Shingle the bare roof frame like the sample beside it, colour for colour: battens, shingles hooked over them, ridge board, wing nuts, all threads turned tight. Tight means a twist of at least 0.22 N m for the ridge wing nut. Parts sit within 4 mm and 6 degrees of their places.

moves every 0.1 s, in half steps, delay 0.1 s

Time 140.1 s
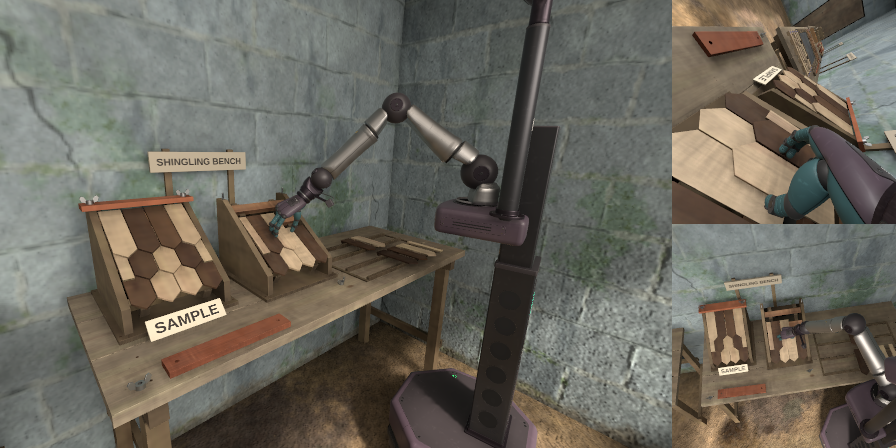C514 R454582534471591530428500430064t515507625i524585626m506585626r490543556l478542551e550472540

R503496500t500501500r500498504l500498504
R508488496r500497505l501499506
R516478492r500498504
R535476496l501500504
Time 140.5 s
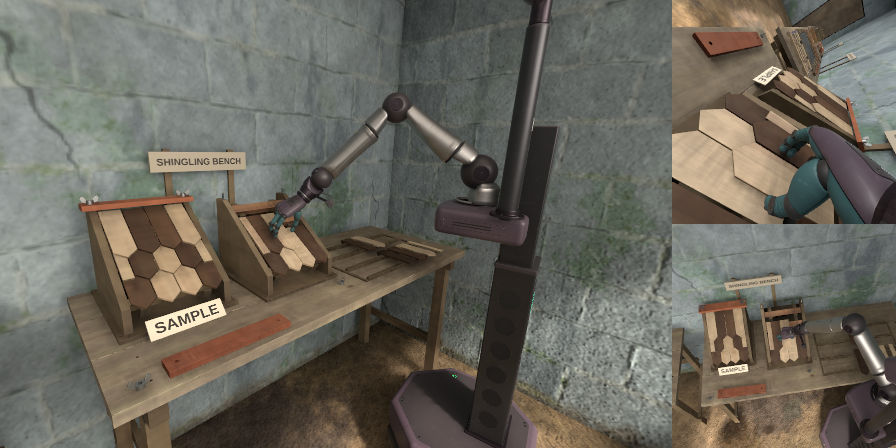C514 R455582534471591530428500430064t515507625i524586626m506586626r490541561l478539555e551472539

R556480505498500499500m500500499r500500502l500500502
R583492522497502498500r500500502e549474574
R605504533496500495500r500501501l500500501e564482608
R618512543495500494500r500501501e574494622
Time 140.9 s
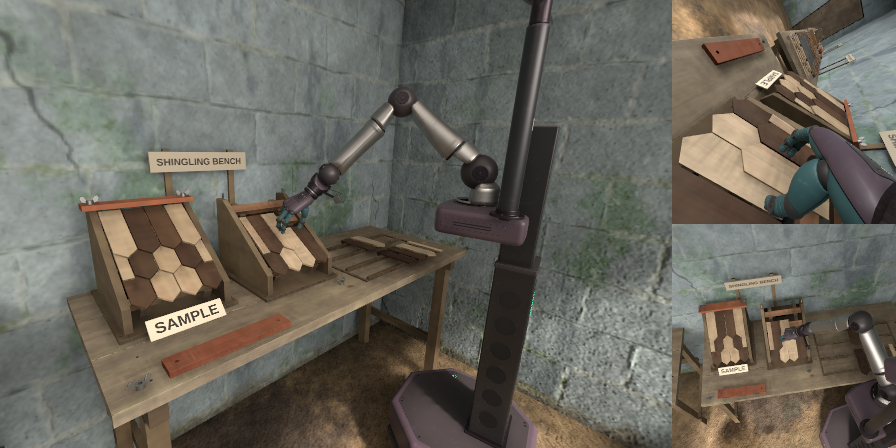C514 R463579534471591529428500430063t515507625i524586626m506586625r490539565l478539559e557466545

R620516547492500494500r500501501e578500613
R621522548490500493500e576504596
R620526550490500490500e573502579
R619528551488500489500e572500564
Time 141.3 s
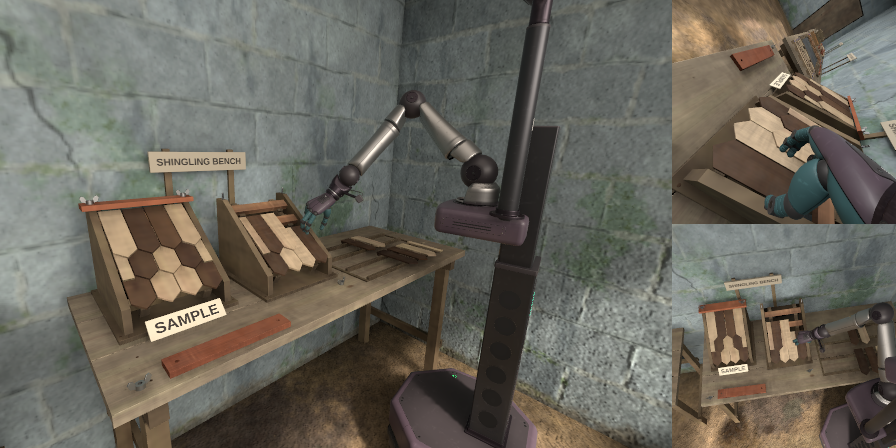C514 R487582544476594525428500431063t515507625i524586626m506586625r490540566l479539560e575466571

R619530551488500489500
R619532551488500489500
R619532551490500490500
R618534553490500490500
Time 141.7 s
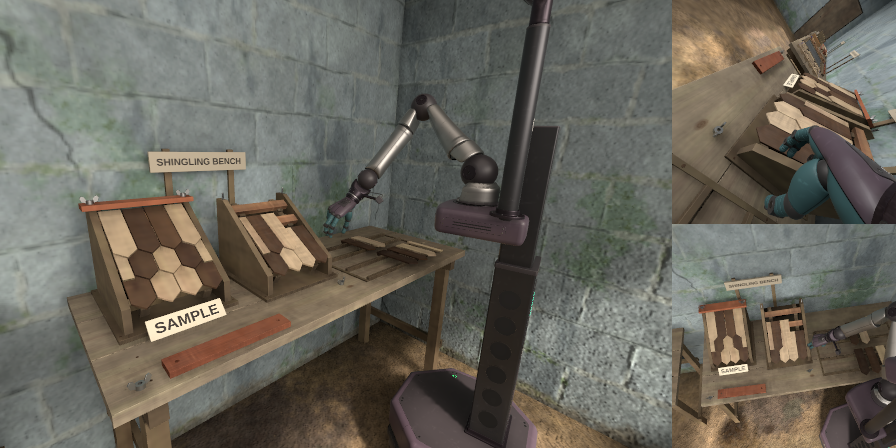C514 R506587552481596519428500430063t515507625i524586626m506586625r490540566l479539560e585467578

R618534553488500489500
R615536553490500487500e541496515
R615536553490500487500
R615538553490500490500
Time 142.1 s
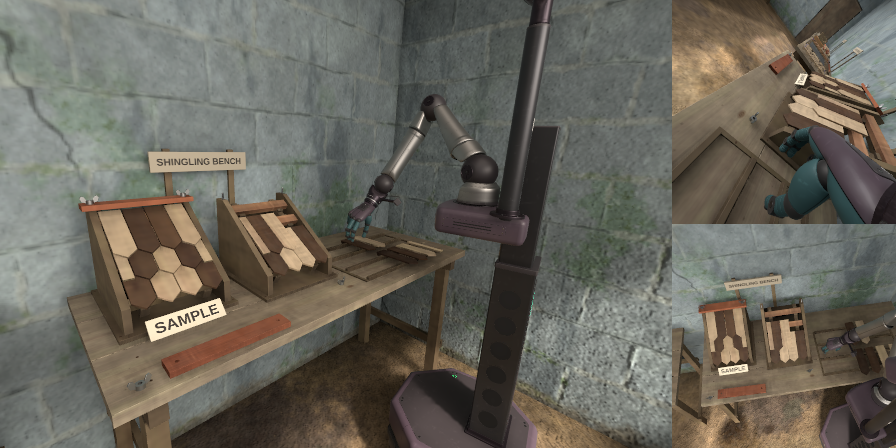C514 R527593561487598513428500431063t515507625i524586626m506586625r490540566l479539560e595466583

R614540555490500490500
R612542554490500490500
R611544552490500490500e528520523
R611544552490500490500e531528528
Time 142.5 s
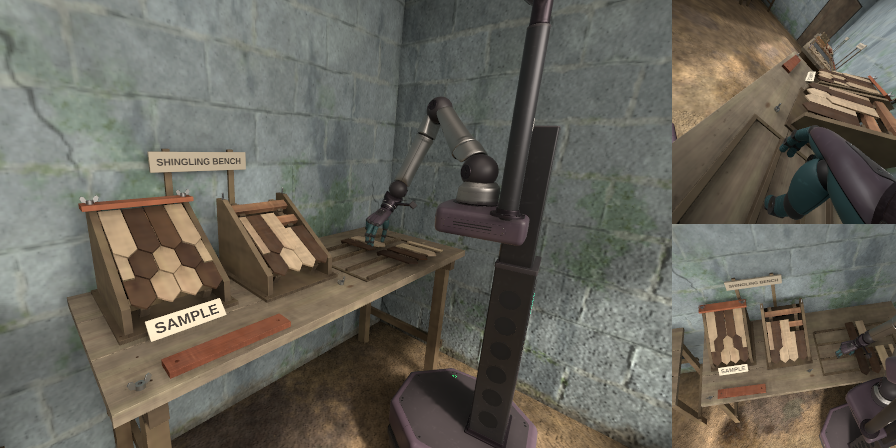C514 R548601571493600506428499430063t515507625i524586626m506586625r490540566l479539560e602468587

R610548550492500491500e532532531
R603550546493500492500e533538532
R592552541
R566546532
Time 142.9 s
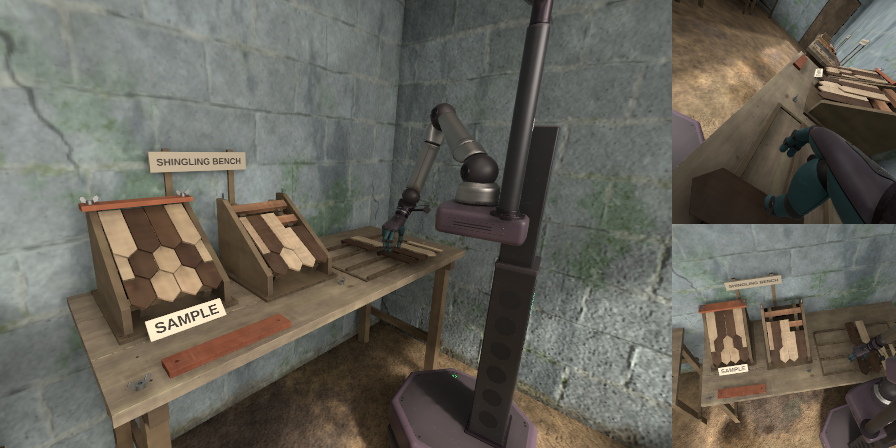C514 R567610580498600501428499431063t515507625i524586626m506586625r490540566l479539560e608474592

R541536518
R520522507
R507510500501500498500
hold
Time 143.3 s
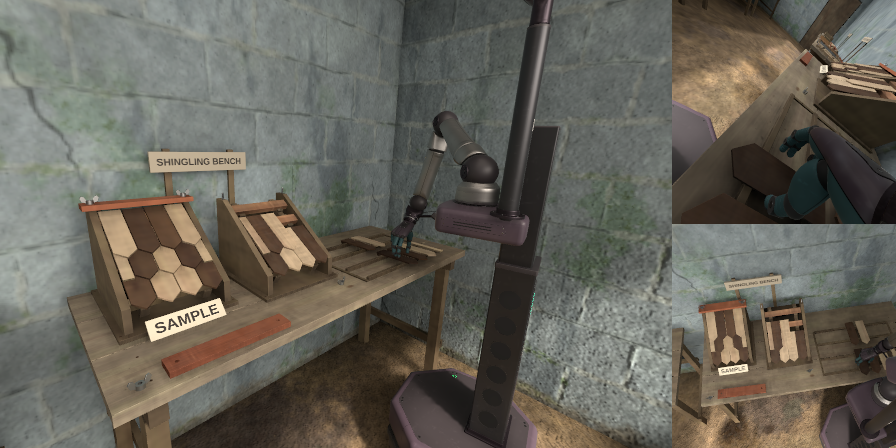C514 R577617584499600500428499431063t515507625i524586626m506586625r490540566l479539560e612480597

hold
hold
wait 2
R498498496
hold
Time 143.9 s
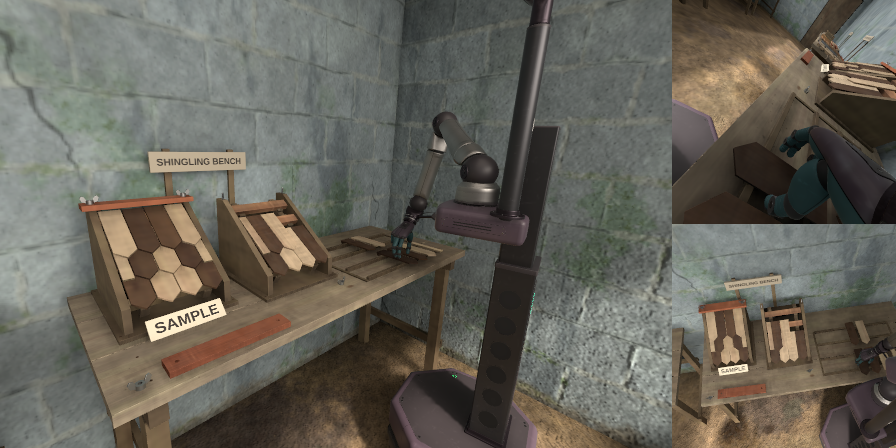C514 R577617584500600500428500431063t515507625i524586626m506586625r490540566l479539560e612480597

hold
hold
R500502500
R500508500
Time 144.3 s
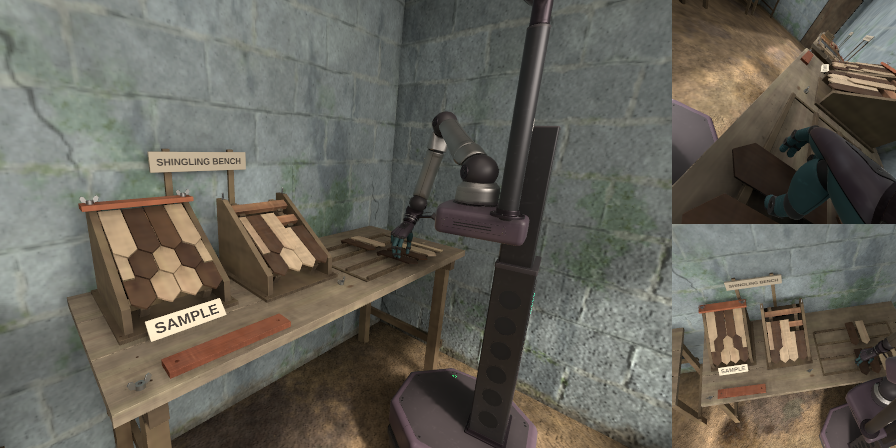C514 R576617584500600500428500431063t515507625i524586626m506586625r490540566l479539560e611480596

R500516500
R501520498
R501518498
R501512498
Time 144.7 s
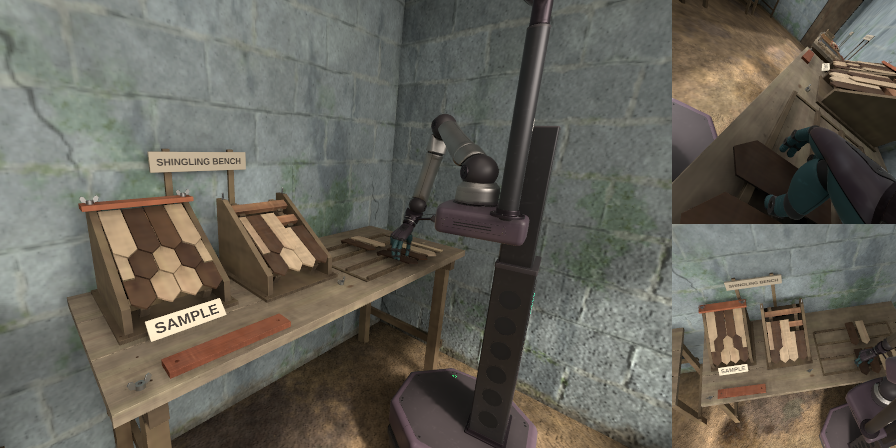C514 R576620584500600500428500431063t515507625i524586626m506586625r490540566l479539560e611483598

R501506498
hold
hold
Rt500505500i500495500m500495500
R500500500t500510500
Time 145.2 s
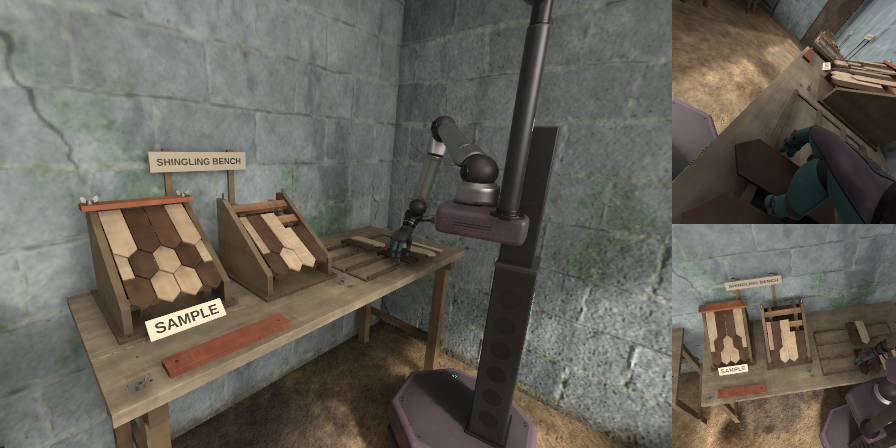C514 R576621584500600500428500431063t515507625i524586626m506586625r490540566l479539560e611484599

R500502500t500504500m500495500
Rt500499500i500499500m500495500
R501500498t500504500i500497500m500497500
Rt501513499i500494500m500496500r500500497l500500497
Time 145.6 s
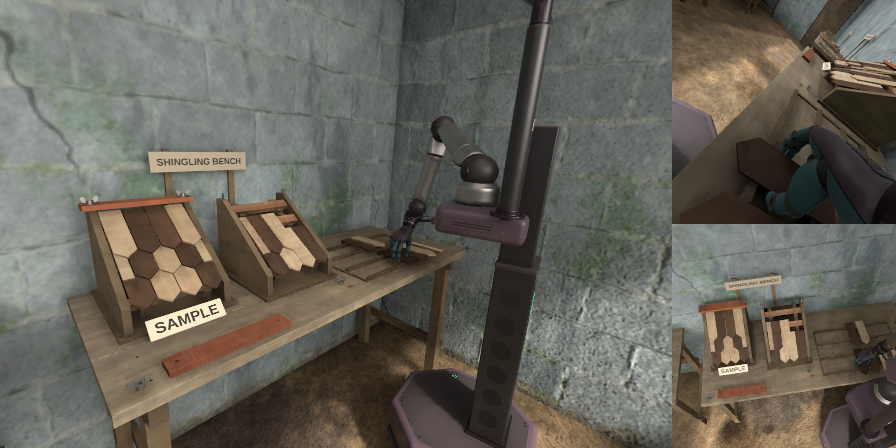C514 R576622584500600500428500431056t515510625i524582626m506581625r490540566l479539560e611484599

Rt501520497i499492499m500494498l501500497
R501500498r500500497
Rt501518497i499490499m500491498r500500497l501501498
Rl501500498
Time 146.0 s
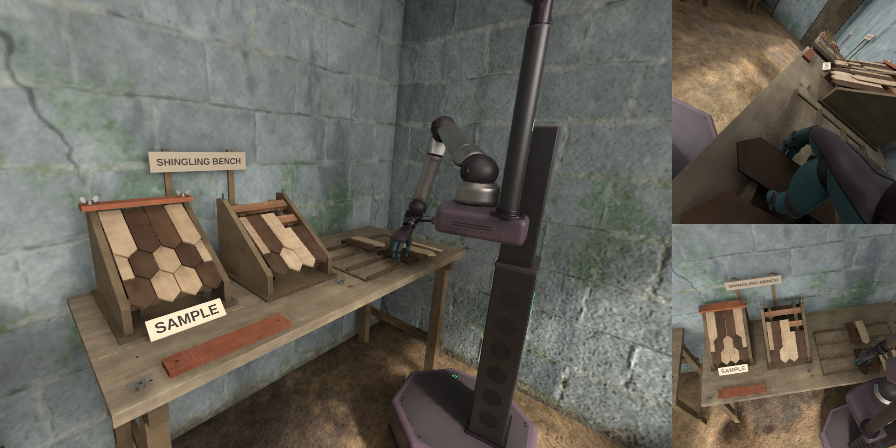C514 R576622584500600500428500431053t515513624i523581625m506581625r490540563l479539557e611484599

R501496498t501517498r500500497l500500498
R501486498r500500497l500500498
R498474496
R484458488r500501497l500501498e494464481
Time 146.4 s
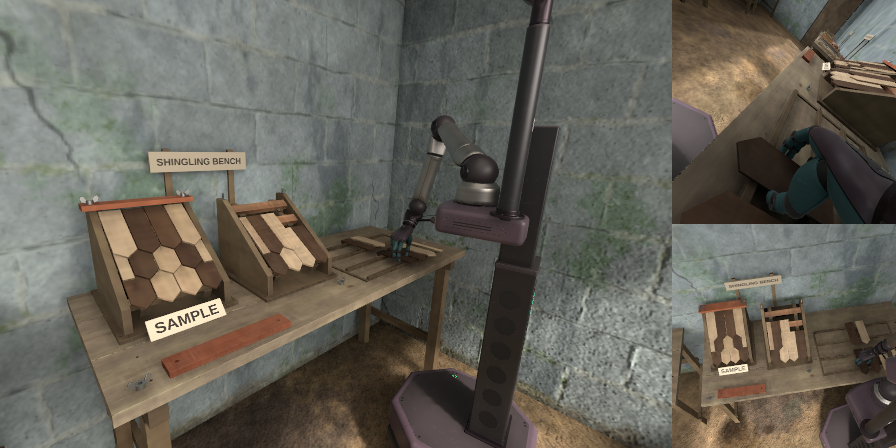C514 R576620584500600500428500431053t515513624i524581625m507581625r491540559l479540554e611484598

R464444478e486452472
R441434466503498502500e480442463
R424430458504498505500t501518498r499501499l500501498
R413430453507500508500
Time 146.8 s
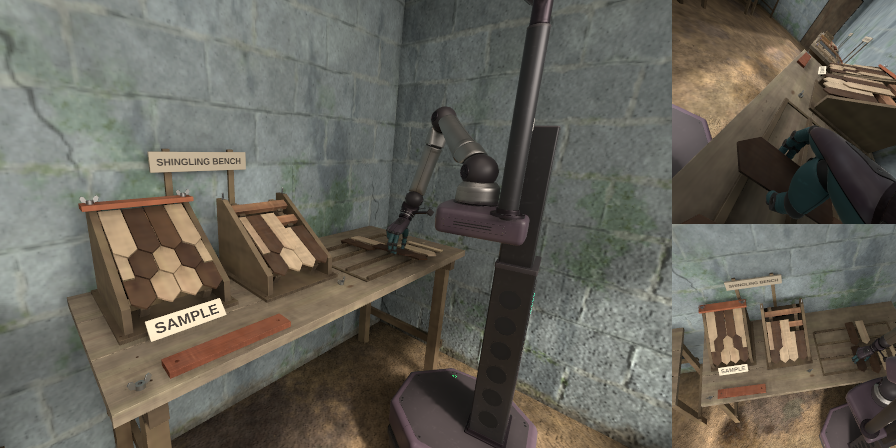C514 R567609579499600502429500430053t515513624i524581625m507581625r490541557l479541552e608473592

R408432449508500509500
R407436448510500510500r500501499
R404438448510500510500e485464464
R403442450512500511500e484470468
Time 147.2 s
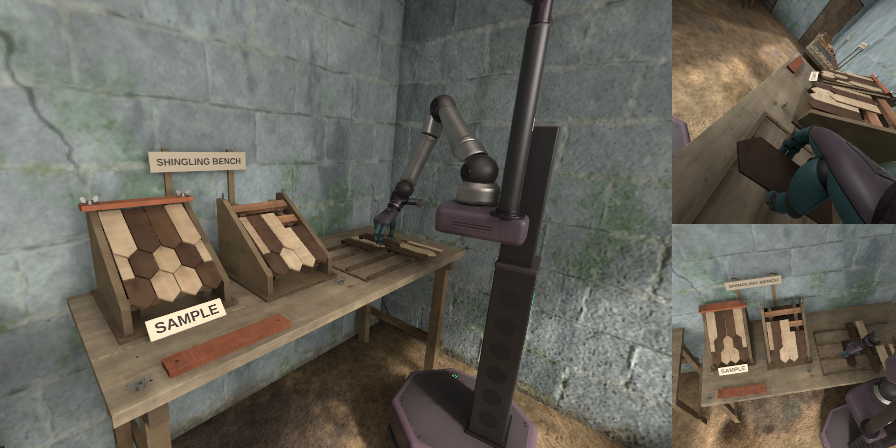C514 R552599572494600507428500430053t515513624i524581625m507581625r490542556l478542551e604466585

R403442450510500513500e481474468
R401444449510500513500e475478469
R401446449510500513500e473482470
R400448450512500511500e469486472
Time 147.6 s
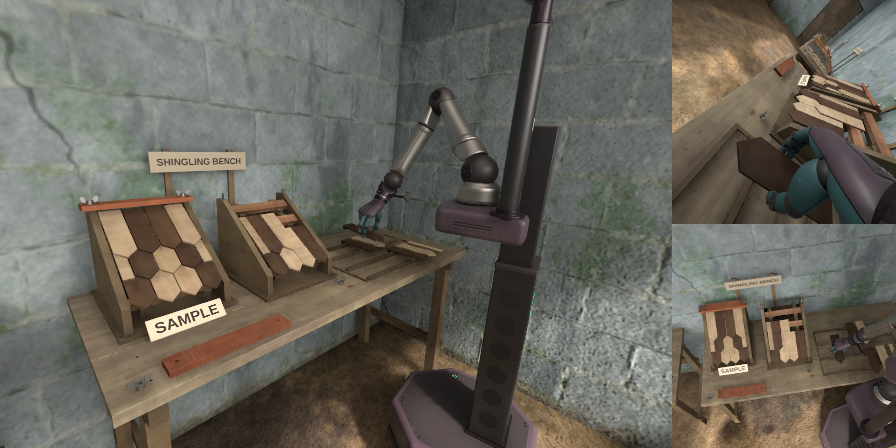C514 R531587562486598514428500430053t515513624i524581625m507581625r490542556l478542551e599459578

R399450452512500511500
R396452452512500511500
R396454452510500513500
R395458454509500512500
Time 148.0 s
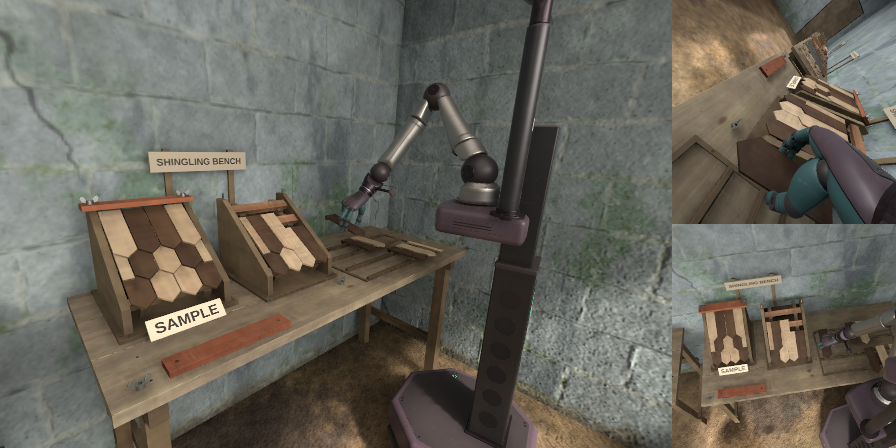C514 R514580555481596520428501430053t515513624i524581625m507581625r490542556l478542551e593457573

R393460456509500512500
R389464458512500511500
R388470459512500511500
R387478464510500510500
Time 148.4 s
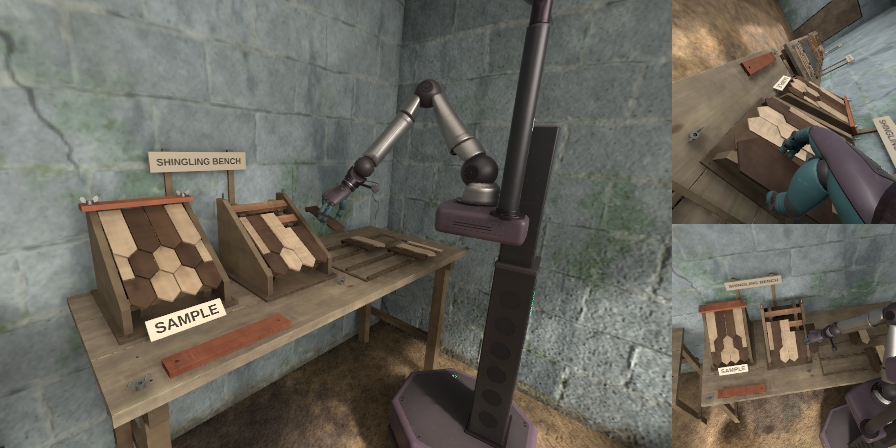C514 R494573547475593526428500430053t515513624i524581625m507581625r490542556l478542551e582456565

R387488471508500509500
R394504481507500508500
R409518495
R438526506e451542496
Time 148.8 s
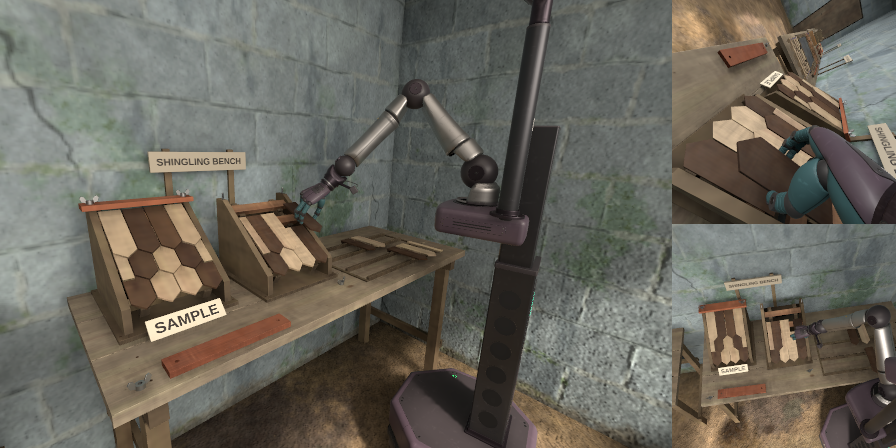C514 R471573542471591531428500430053t515513624i524581625m507581625r490542556l478542551e565461551

R464524511500500503500e470536513
R486516509
hold
hold
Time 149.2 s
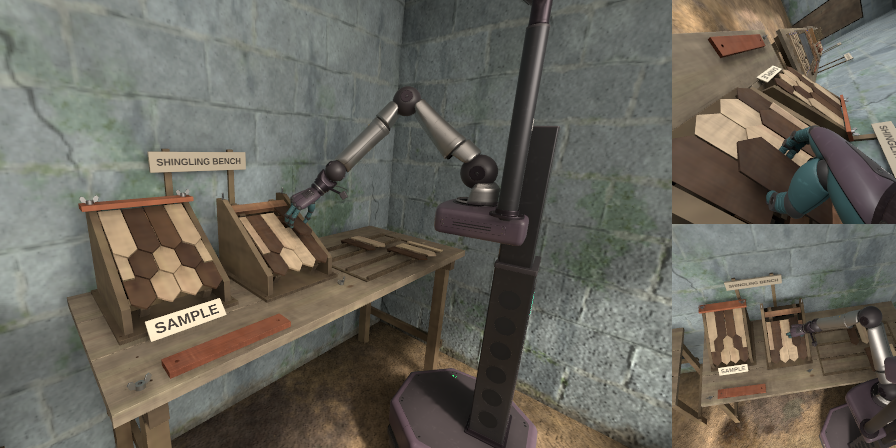C514 R466576544470590531428500430053t515513624i524581625m507581625r490542556l478542551e561465552

hold
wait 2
R503498502
R505498504
hold
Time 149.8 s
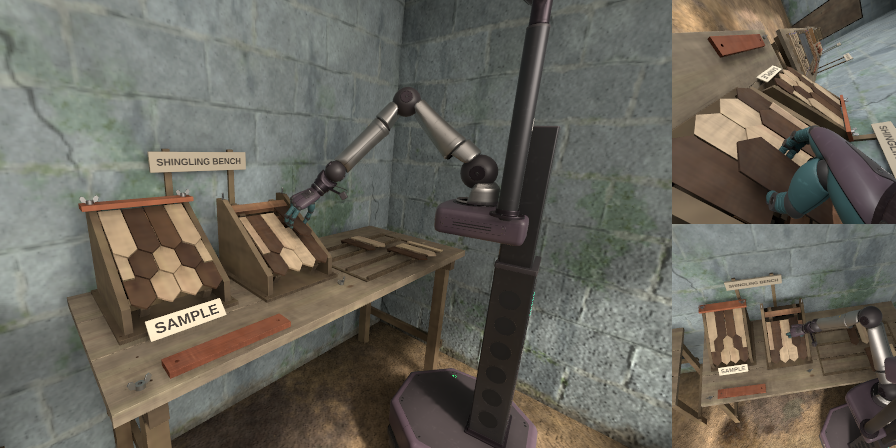C514 R466576544470590531428500430053t515513624i524581625m507581625r490542556l478542551e561465553

R506498502
hold
hold
R503496500
R503498500
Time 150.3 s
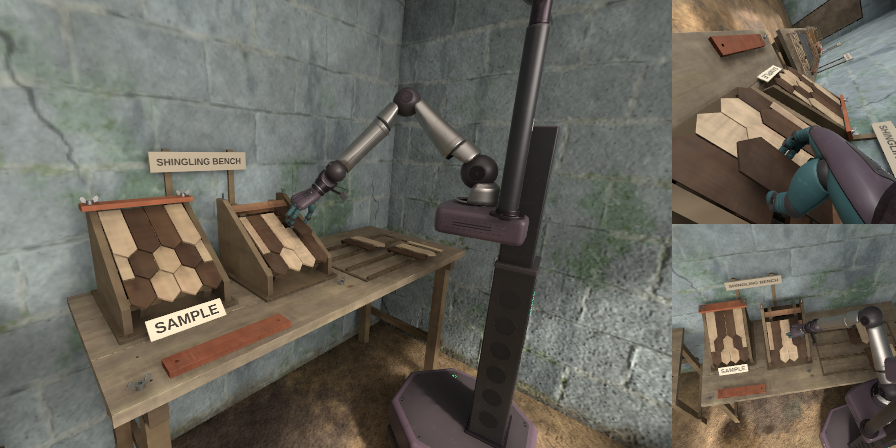C514 R466576544470590531428500430053t515513624i524581625m507581625r490542556l478542551e562465553

R500502503t502518498m499491499r500501500
R499508504498498499500
R497512508
R494516508500498497500
R496518509500500497500
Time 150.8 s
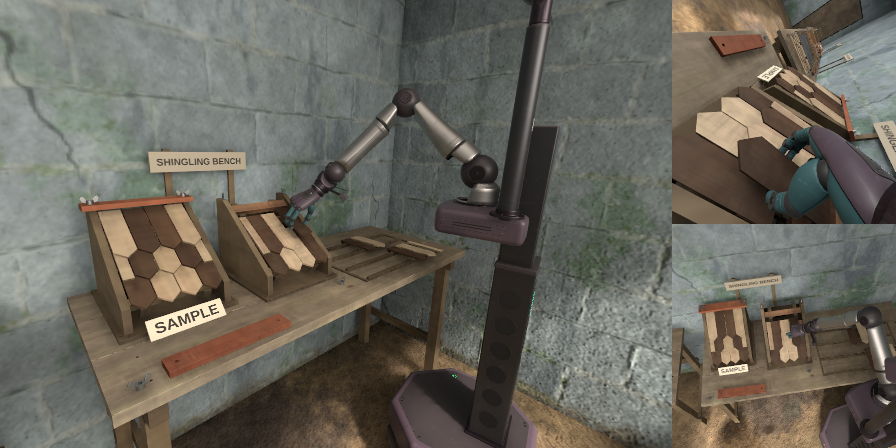C514 R466578545470591530429500430053t516512625i524581625m506580625r490543556l478542551e560467553

R496516505
R502514501
R506508499t500514498i500493499m500494498
Rt500505500i500498500m500498500
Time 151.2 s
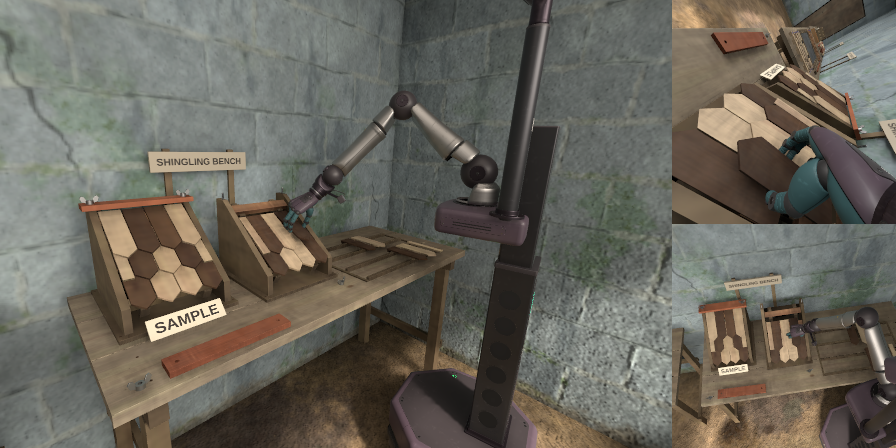C514 R465581545472591530429501430053t516512625i524581625m506580625r490543556l478542551e558469553

R506500499t500499500i500501500m500501500
Rt500497500i500503500m500503500
Rt500495500i500505500m500505500
hold
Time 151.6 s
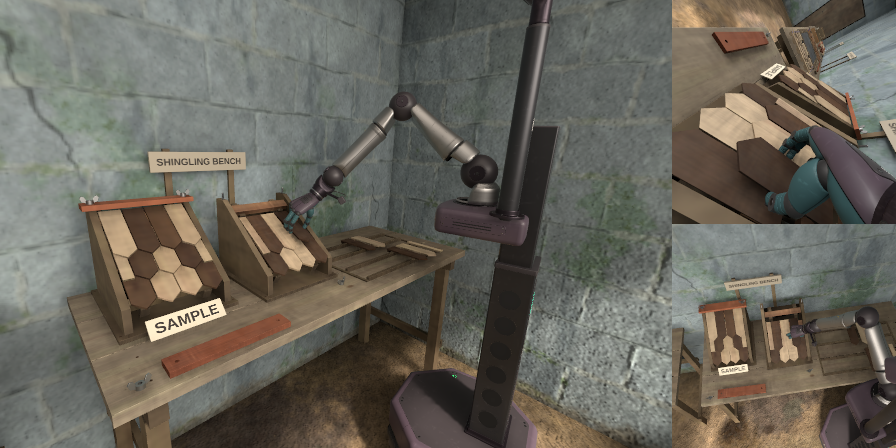C514 R465582545471591530429501430057t516510625i524582625m506582626r490543556l478542551e558469554

Rt500498500i500502500r500499502l500499501
Rr500500504l500498505
R504498498t499506500i500494500m500494500r500497510l501498509
R509488494t499512500i500488500m500488500
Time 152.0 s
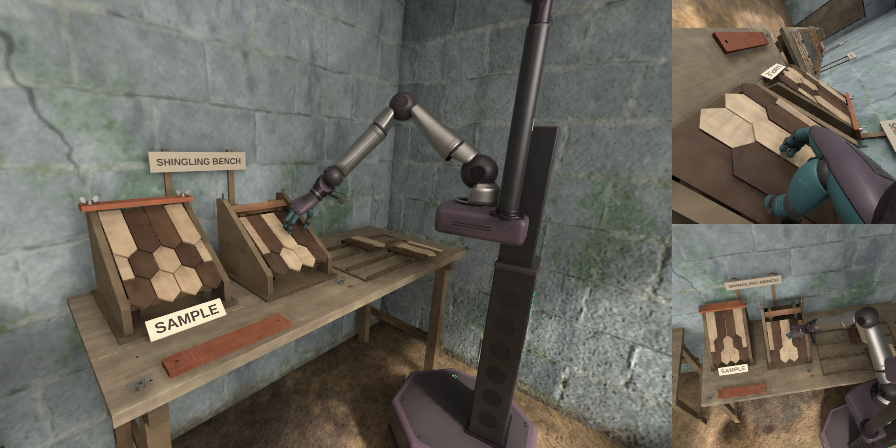C514 R465582545471591530429501430063t515507625i524586625m506586626r490542559l478540554e558469554

R516480492i500488500m500488500
R534476498t500509500i500495500m500494500l500500501
R554480511498500499500t500503500i500497500m500497500
R583490529t500503500i500498500
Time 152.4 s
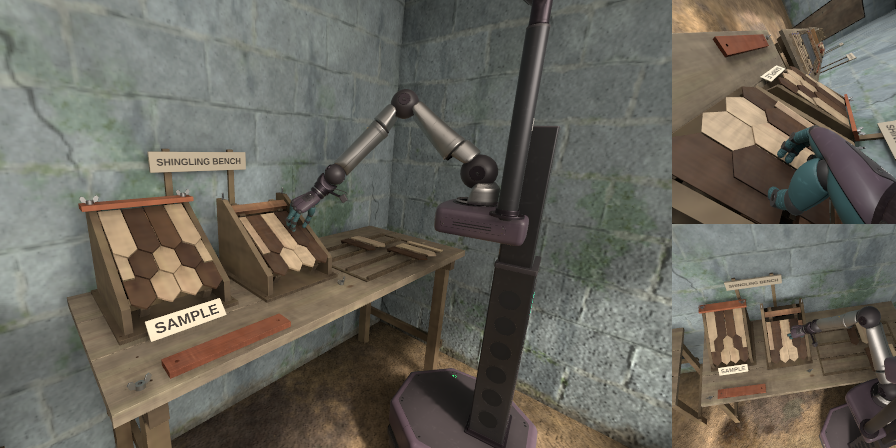C514 R469579544471591530429501430040t515519625i524574626m506574626r490540566l479539560e563465555

R604498545497500498500t501503499i500496499m500496499r500500499e579490589
R617508554495500496500t500501500i500499500m500499500r500501500e590498597
R620512560494500495500e592498584
R620516560494500495500e586496562
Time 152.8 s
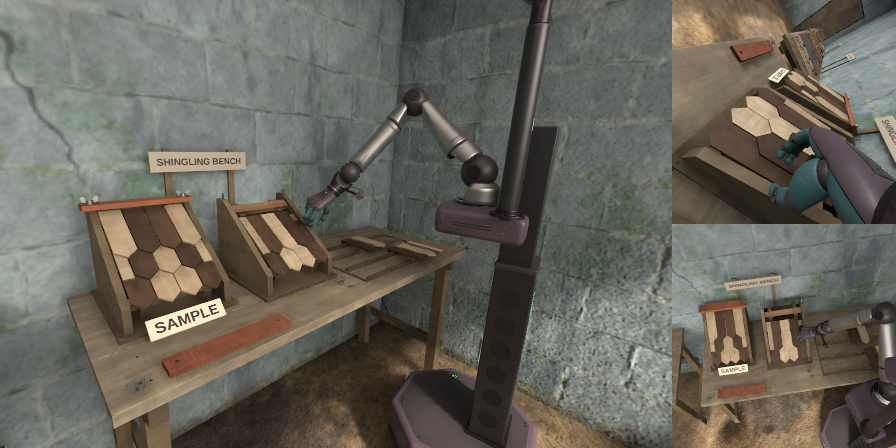C514 R487579552473592528429500430035t515522624i524572625m506572625r490540566l479539560e578464571

R620518560493500492500e579490544
R619520561492500491500e570488530
R618522563492500491500r500499500e563486519
R618522563492500491500e558488513
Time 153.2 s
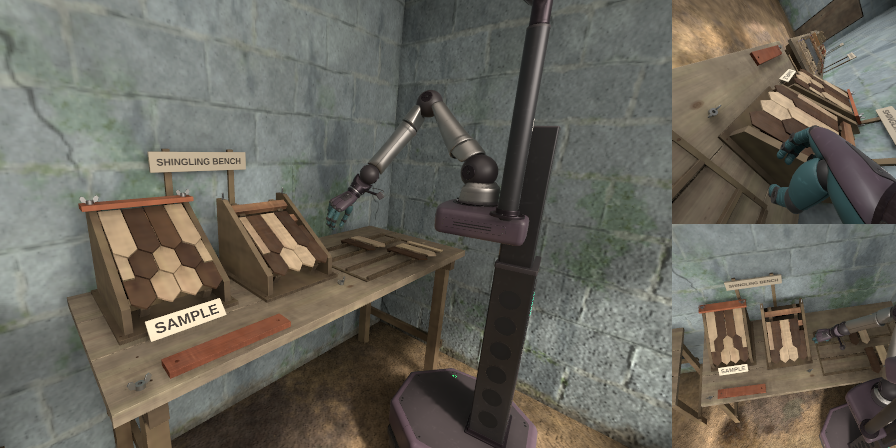C514 R506582562476594524429500430036t515521625i524572626m506572626r490541566l479539560e590463578

R617522564492500491500
R615524563492500491500
R615526563492500491500
R615526563492500491500e542500514
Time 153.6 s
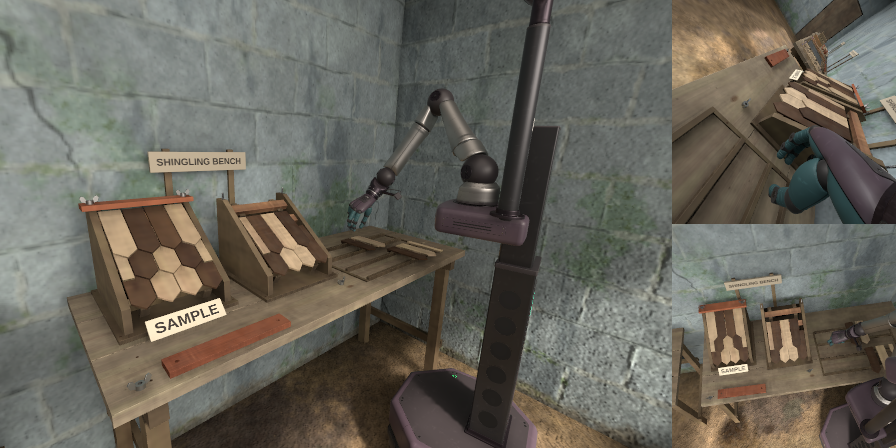C514 R529587575481596519429500430037t515521625i524572626m506572626r490540566l479539560e602461580

R615526563492500491500
R615528563492500491500
R615528563492500491500
R614528565492500491500e534518521
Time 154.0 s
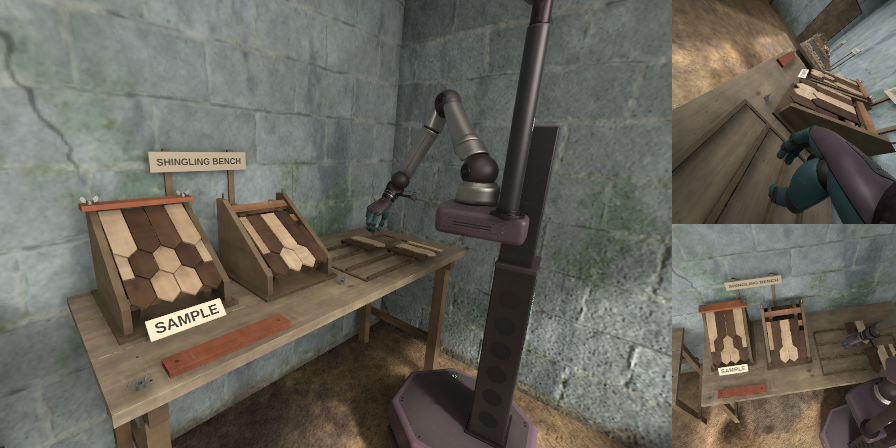C514 R550592586486598513429500430037t515521625i524572626m506572626r490540566l479539560e609462583

R614528565492502491500
R614530565492502491500
R612532564493500492500
R612534564493500492500e510534527
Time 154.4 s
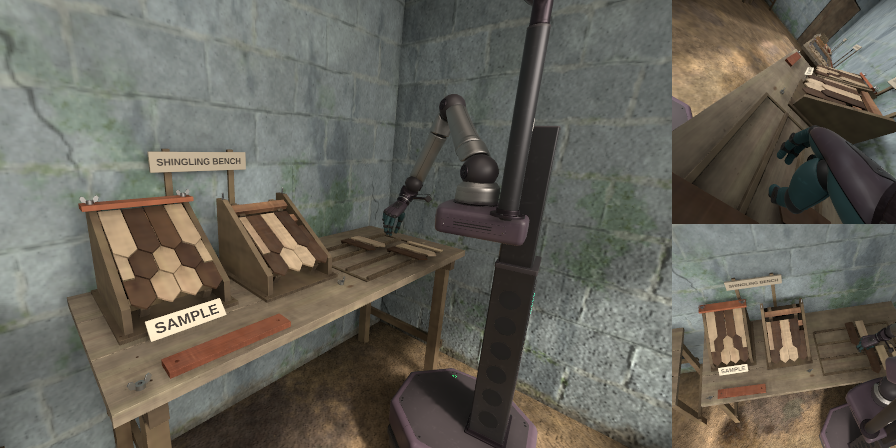C514 R569597596490599509428499430037t515521625i524572626m506572626r490540566l479539560e614465587

R612534564492500491500e503538530
R612534564493500490500e495542531
R612536564494500491500e502548534
R611538562495500494500e504556535
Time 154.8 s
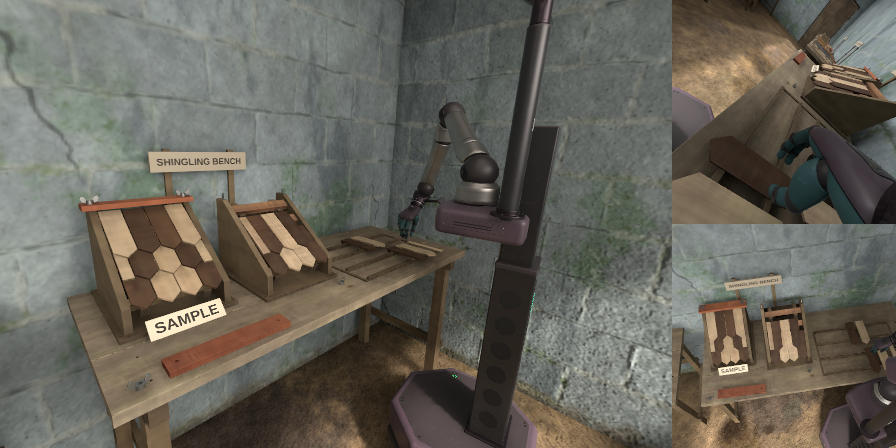C514 R589603608495600504428499430037t515521625i524572626m506572626r490540566l479539560e616472592

R609540561495500494500e508564536
R604542558e514568535
R593544552498500496500e509570534
R570540537e507560528
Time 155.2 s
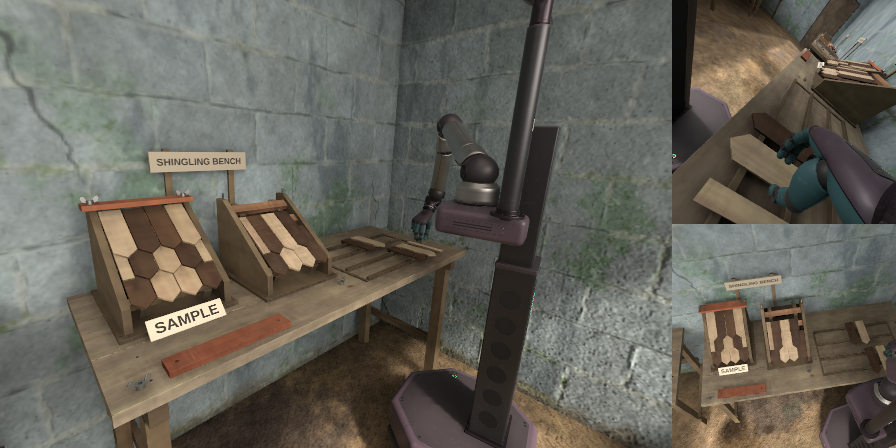C514 R609610620499600500428499430037t515521625i524572626m506572626r490540566l479539560e617483599

R543534522
R518520509
R506508502
R501500498
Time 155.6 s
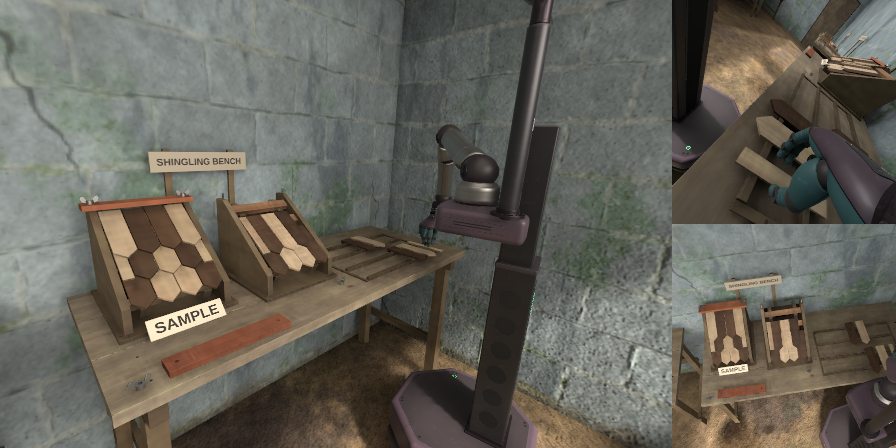C514 R619617625500600499428499430037t515521625i524572626m506572626r490540566l479539560e619492603

hold
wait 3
R498498496
R496498495
hold
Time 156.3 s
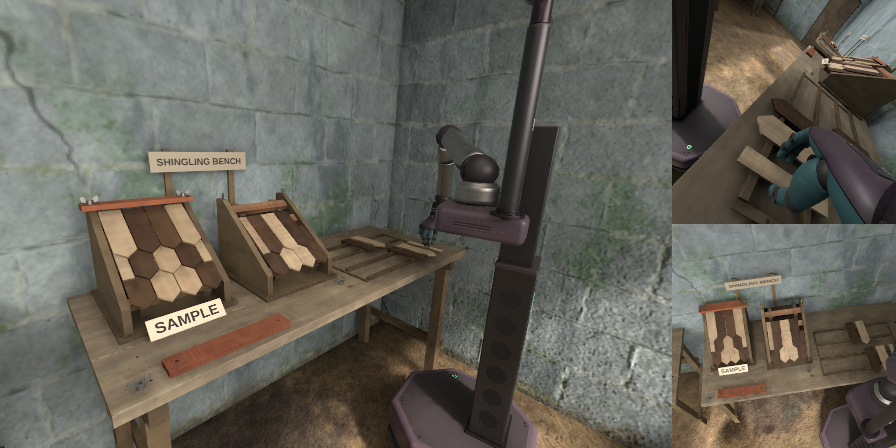C514 R619617625500600500428500430037t515521625i524572626m506572626r490540566l479539560e619492603

hold
hold
R501502498
R501506498
R501512498
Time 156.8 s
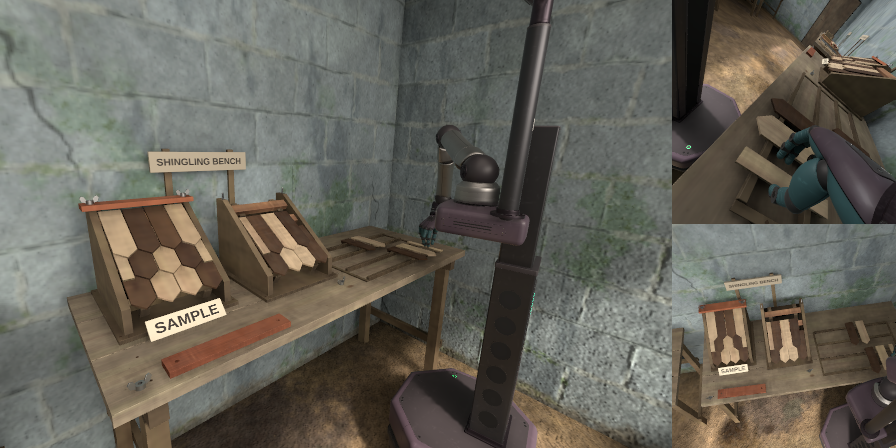C514 R618618625500600500428500430037t515521625i524572626m506572626r490540566l479539560e619493603

R500518497
R498518499
R498514499t500507500i500494500m500493500
Rt500503500i500498500m500498500
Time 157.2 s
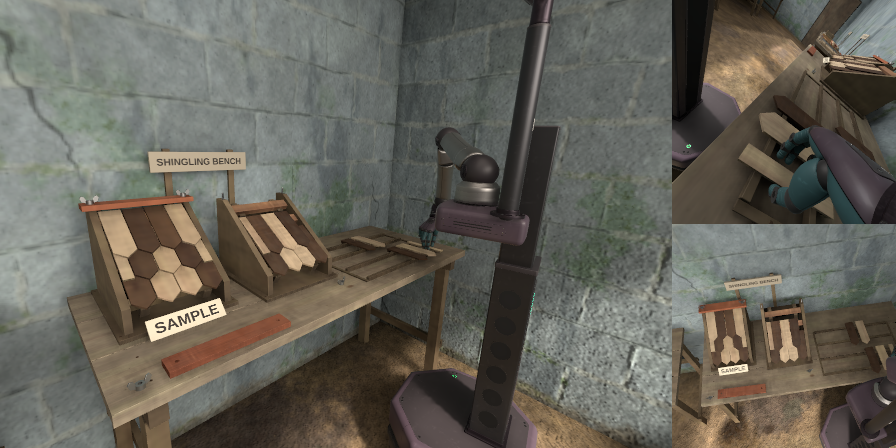C514 R618621625500600500428500430036t515521625i524572626m506572626r490540566l479539560e619495604

R500502497t501509498i499496499m500496498r500501498l500500499
Rt500505500i500494500m500494500r500501500l501500500
R501502498i500495500m500495500
R501500498t499500500i500501500m500501500r500500501
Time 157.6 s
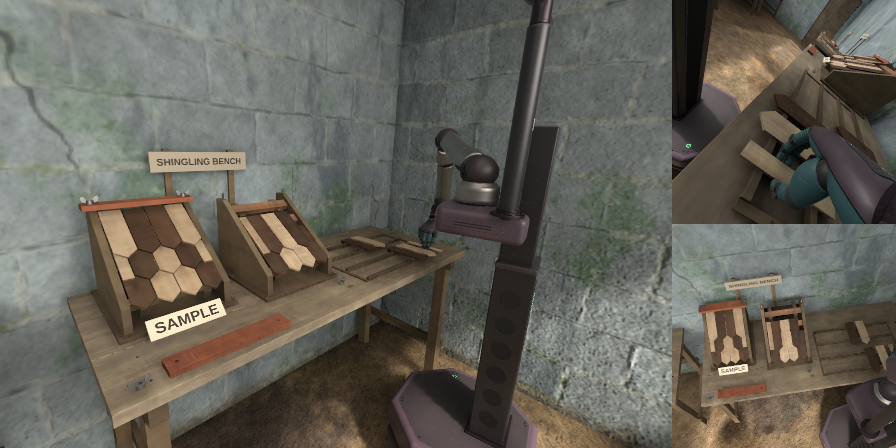C514 R618621625500600500428500430025t515527624i524567626m506567625r490541565l479539559e618496604

R502498497t501508497i499499499m500499498r500500499l500500499
R501486496t502515495i499496498m500496497r500500497l500500497
R496472495t502516495i499493498m500493497
R476460485i499491498m500492497r500500497l501500497
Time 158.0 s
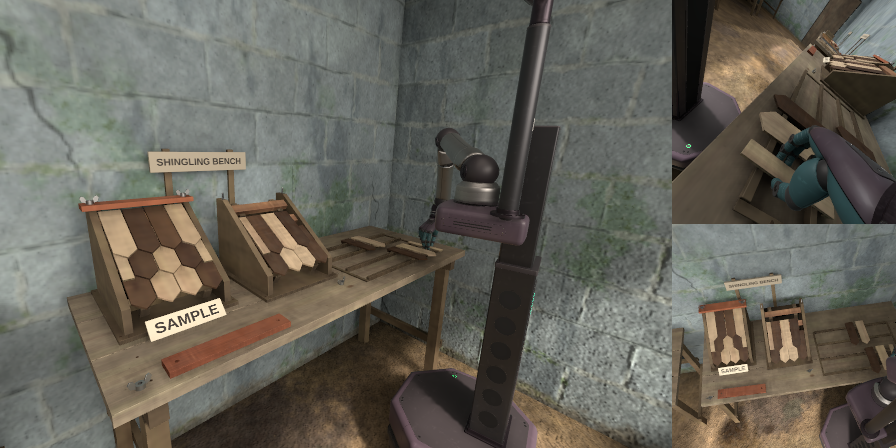C514 R618620625500600500428500430023t515529623i523568625m506567625r490541564l479539557e618494603

R455452474502500501500r500500497l501500498
R428448456l500500498e467434471
R408446446503500502500r500500497l500500498
R397448438504500505500
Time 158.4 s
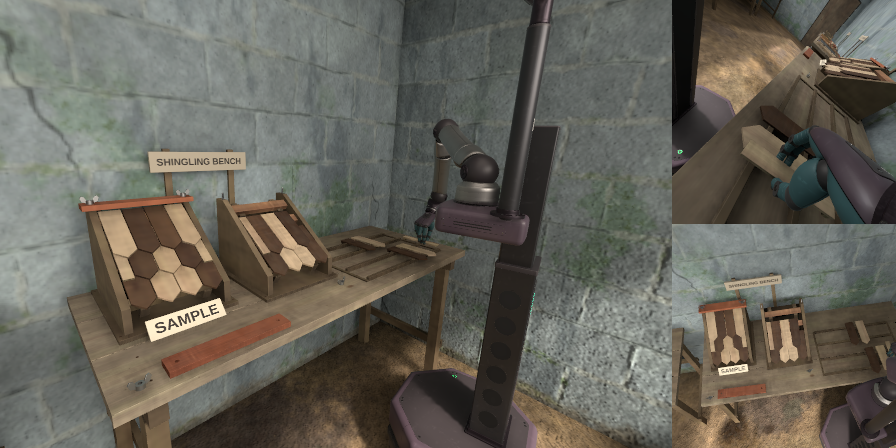C514 R609612620499600501428500431023t515529623i523567625m507567624r491540561l479539555e614487600

R392450434507500508500r499500497l500501498
R390454433508500509500
R392456434508500509500e472440454
R391458436508500509500r500501498l500501498e476446455
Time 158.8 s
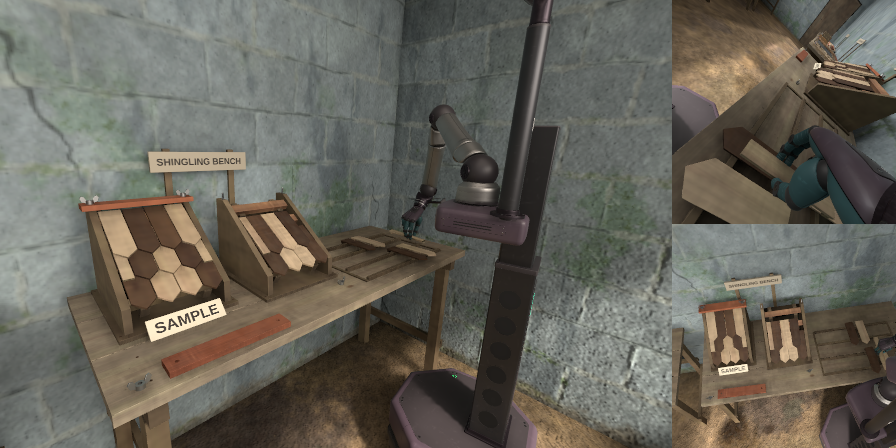C514 R587603608495600506428500430023t515529623i523567625m507567624r490540558l479540553e605471590

R389458435508500509500e477450453
R389460435510500510500
R389462435509500512500
R389462435507500510500r500502499l500501500
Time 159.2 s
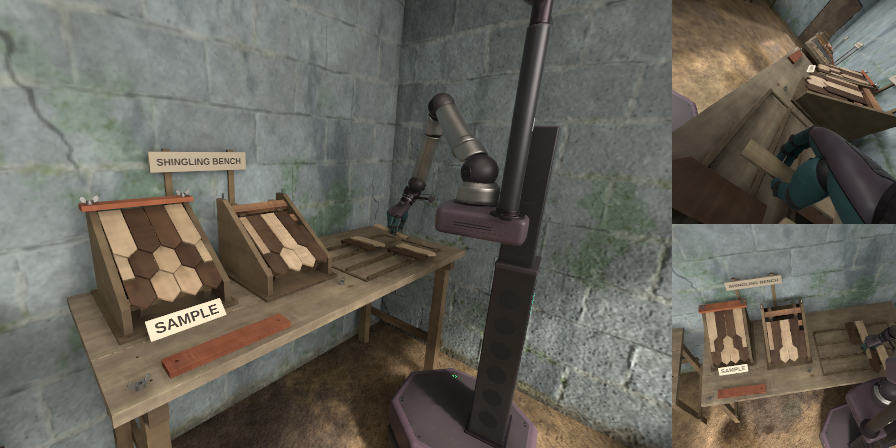C514 R566595596489599512428500431023t515529623i523567625m507567624r490541556l478541551e601463582

R389464435508500509500
R389464435510500510500
R389464435510500510500e479476464
R391464436509500512500e480482470
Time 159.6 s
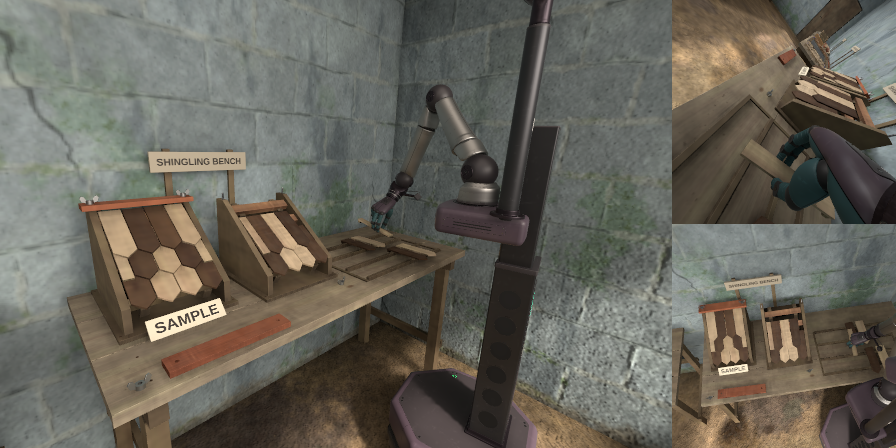C514 R548590587485597516428500431023t515529623i523567625m507567624r490543556l478542551e596458576

R388466436508500509500e476486472
R388468436508500509500e473492472
R387468438510500510500e469496475
R388468436509500512500e467500478
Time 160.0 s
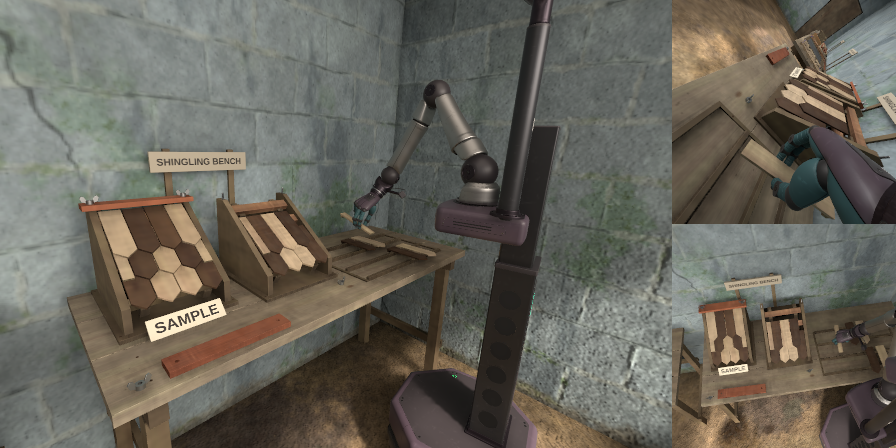C514 R527584575480596522428500431023t515529623i523567625m507567624r490543556l478542551e592455570

R387470438509500512500e464502481
R387472438510498510500e460508483
R385472440508500509500
R385474440507500508500
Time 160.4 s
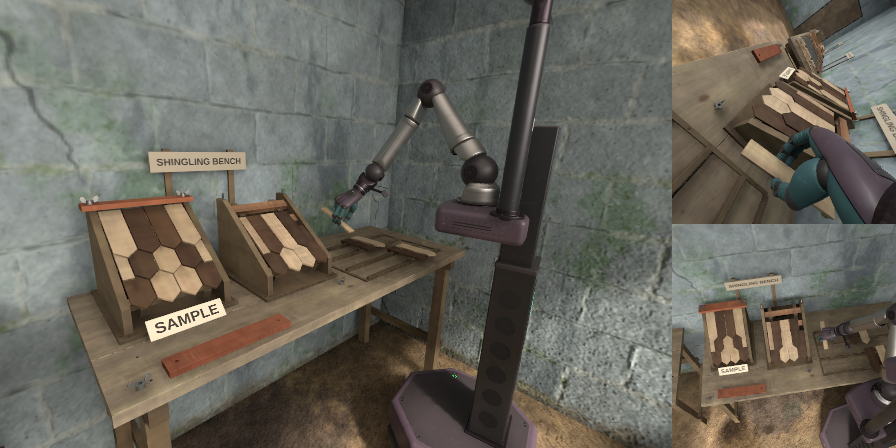C514 R503578563473592528428500430023t515529623i523567625m507567624r490543556l478542551e583456565

R386476442507500508500
R388482446
R395488454504500505500
R418496469
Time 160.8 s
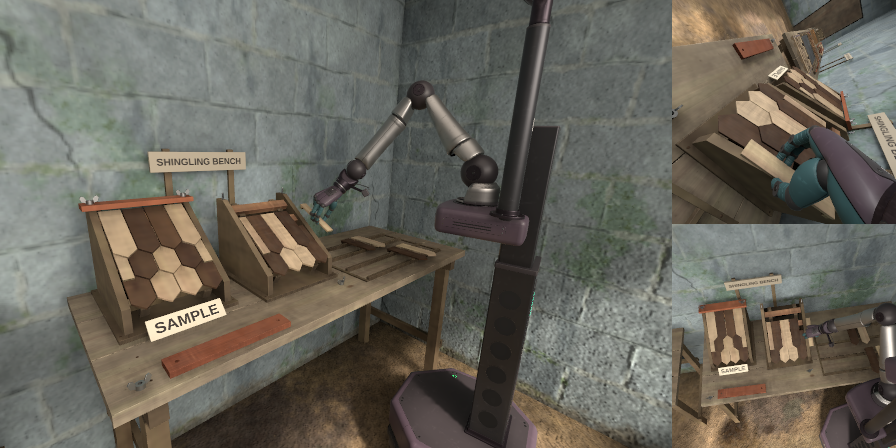C514 R482575554471591531428500430023t515529623i523567625m507567624r490543556l478542551e571459558

R446504485
R474504498
hold
hold
